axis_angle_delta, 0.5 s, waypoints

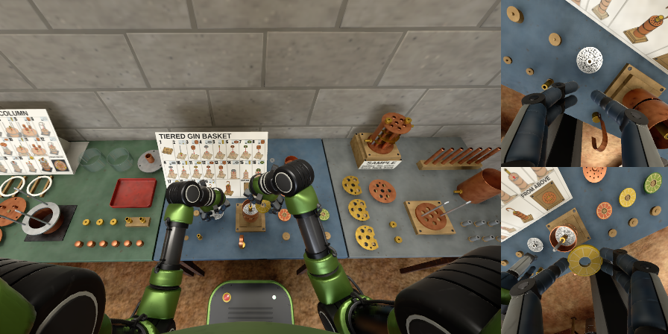R 388 -41 221, 0 -2 -100, -38 -93 2, 45, tips 0 -31 146, 12 30 147, -12 31 147. L 401 129 105, -1 2 -100, 43 -90 -3, 19, tips 0 18 146, 12 -18 147, -12 -18 147. Base. Head 0 58. Camera 101 0 912, 53 0 -85, 0 -100 0

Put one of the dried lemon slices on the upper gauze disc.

right position: 0.6 2.4 -0.6; rotation: 0.19 0.02 -0.98 2.5; gripper: 3.0; thumb: 0.0 0.7 -0.1; index: 0.0 -0.5 -0.1; middle: 0.0 -0.6 -0.1
left position: -0.2 0.8 -2.2; rotation: -0.16 -0.98 0.10 0.6; gripper: 1.9; thumb: 0.0 0.0 0.0; index: 0.0 0.0 0.0; middle: 0.0 0.0 0.0
base: 0.0 0.0 0.0
